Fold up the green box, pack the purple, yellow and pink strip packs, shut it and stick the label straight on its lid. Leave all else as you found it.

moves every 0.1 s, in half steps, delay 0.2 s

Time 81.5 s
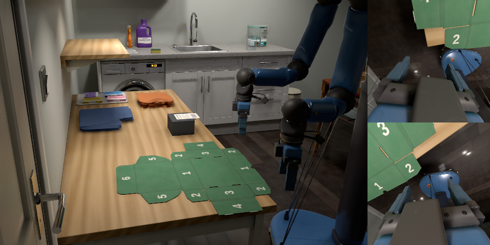C520 R565638600500600500510500599094e632580644 L583638489500600500510500599094e640587544

hold
B502504504
B507514515
B514527529
B520539541
L494510487 B524547549
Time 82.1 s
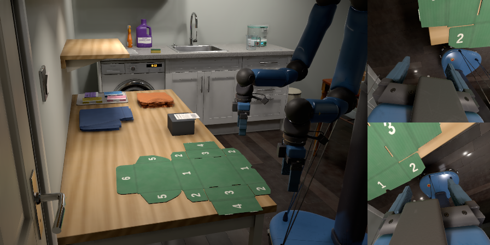C520 R564637595500600499507501600094e630580641 L585636484500600499507501600094e640587542

B525552554
B525553555
B523549551
B519540544
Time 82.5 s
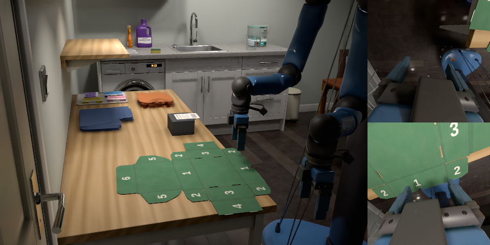C520 R554638555500600500492500600094e615580615 L592638449500600500492500600094e639587518

B514529533
B508517519
hold
hold
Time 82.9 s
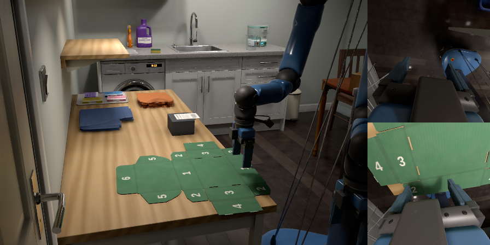C520 R553638524500600501480499598094e605580588 L604638423500600501480499598094e642587495

hold
hold
hold
hold
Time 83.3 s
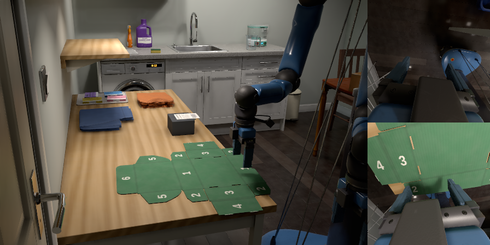C520 R554637526500600500480500598094e604580586 L604637425500600500480500598094e642587494

hold
hold
hold
hold
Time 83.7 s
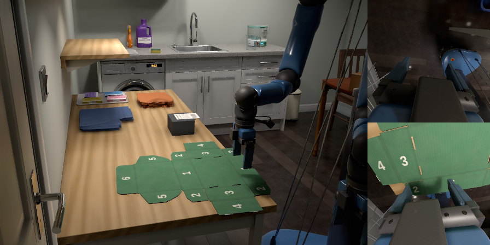C520 R553638524500600500480500598094e604580586 L604638423500600500480500598094e642587494

R500502500 L500502500
R500514498e500514500 L500516498e500514500
R500530498e500532500 L500530498e500532500
R500536500e500540500 L500536500e500540500
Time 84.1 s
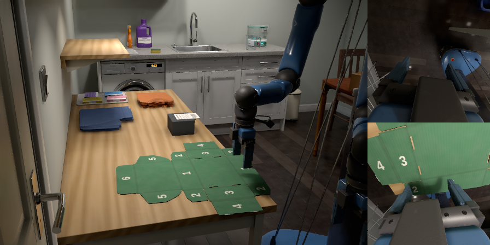C520 R553638525500600500480500598094e604580586 L604638424500600500480500598094e642587494

R500528500e500532500 L500528500e500532500
R500514502e500516500 L500514502e500516500
hold
hold
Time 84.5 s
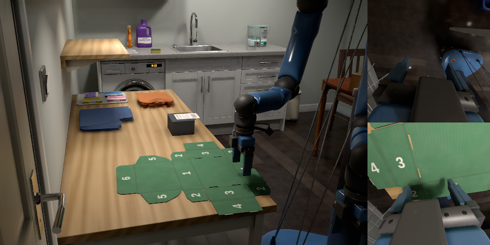C520 R553645524500600500480500598094e604587586 L604645424500600500480500598094e642594494

hold
hold
R500502516500500500460 L492502515500500500460
R499504540500498500460 L483502538500502500460
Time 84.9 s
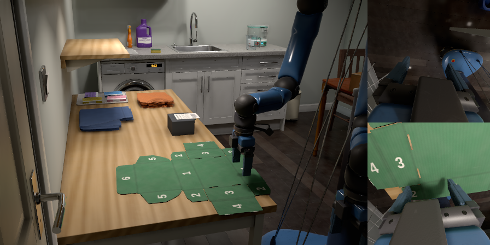C520 R553645524500600500480500598094e604587586 L604645424500600500480500598094e642594494

R496506570500498500460 L471504567500502500460
R495506594500498500500 L461506592500502500460
R495508610500496500500 L453508605500504500460
R494510616500496500500 L451508610500504500460
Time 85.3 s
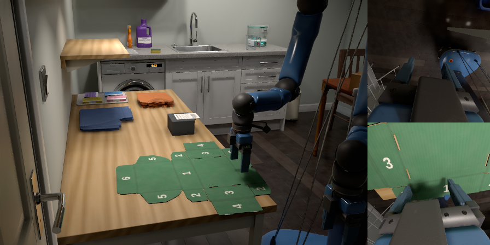C520 R553646535500600500479500598094e607590592 L599646434500600500481500598064e643595499

R494510616502496500460 L449510610500504500460
R494510616502496500460 L449512610502504500467
R494510614502496500460 L449510610502504502500
R494510614502496500463 L448510612502504502500
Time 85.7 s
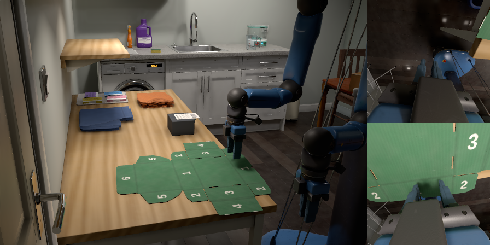C520 R551648561500600500476500597044e615595606 L588648458501600499484501599011e648596509

R494510616 L450510612502504500500
R494512614502496500500 L451510608502504500500
R495516594 L455514593502504500500
R494522570 L466522572
